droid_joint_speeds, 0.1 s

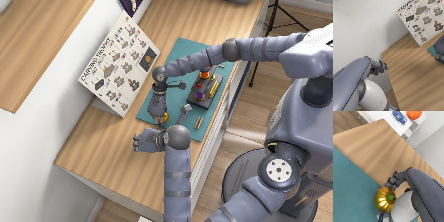R joints 59 9 -69 49 92 -65 -71, 581 16 846, 0 0 -100, -13 99 0, 51, tips 15 14 124, 24 80 125, 6 80 125, -10 40 66, -21 39 59. L joints 80 65 -57 133 69 -94 62, 449 241 1162, 0 0 -100, -100 -1 0, 96, tips 15 12 123, 21 -106 124, 4 -106 125, -13 -107 122, -28 -104 102. Torso joints 761. Base. Camera 152 502 2114, 30 -36 -88, -90 -41 -13

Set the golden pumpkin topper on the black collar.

[0.00, 0.00, 0.00, 0.00, 0.00, 0.00, 0.00, 0.65, 0.005, 0.084, -0.015, -0.005, -0.042, -0.005, 0.000, -0.042, -0.010, 0.001, -0.002, -0.019, 0.006, 0.001, -0.014, 0.00, 0.00, 0.00, 0.00, 0.00, 0.00, 0.00, 0.00, 0.000, 0.000, 0.000, 0.000, 0.000, 0.000, 0.000, 0.000, 0.000, 0.000, 0.000, 0.000, 0.000, 0.000, 0.000, 0.000, 0.000, 0.000, 0.00]
